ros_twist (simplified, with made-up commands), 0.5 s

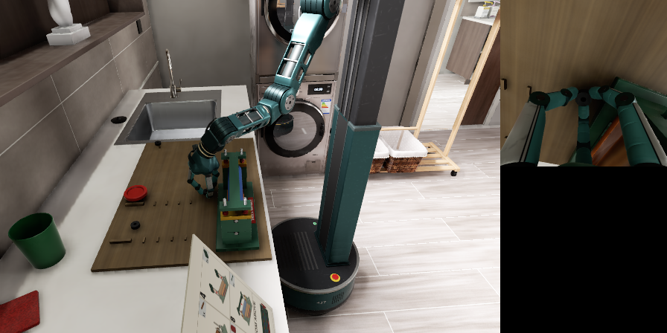R 495 294 34, 1 0 -100, -98 20 -1, 20, tips 0 -19 152, 16 9 152, -16 9 152. Base. Camera 410 1110 672, -6 -83 -56, -100 9 -2

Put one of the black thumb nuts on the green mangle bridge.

twist: {linear: {x: 0.025, y: 0.051, z: 0.177}, angular: {x: 0.01, y: 0.02, z: 0.12}}
gripper: {position: 0.006}
thumb: {thumb_x: 0.000, thumb_y: 0.000, thumb_z: 0.000}
index: {index_x: 0.000, index_y: 0.000, index_z: 0.000}
middle: {middle_x: 0.000, middle_y: 0.000, middle_z: 0.000}
cmd_vel: {linear: {x: 0.000, y: 0.000}, angular: {z: 0.000}}
